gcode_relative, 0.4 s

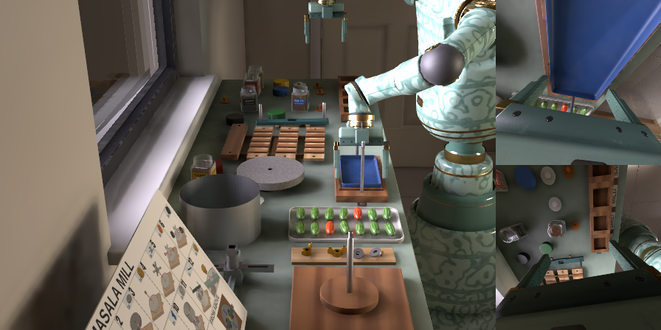R 397 -300 250, 0 1 -100, -100 1 0, 110. L 399 351 46, 5 40 -92, -99 13 1, 110. Base. Camera 729 1930 774, -2 -92 -40, -100 4 -4

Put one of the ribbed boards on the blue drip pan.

T2 G91 G1 X-0.5 Y-0.6 Z78.9
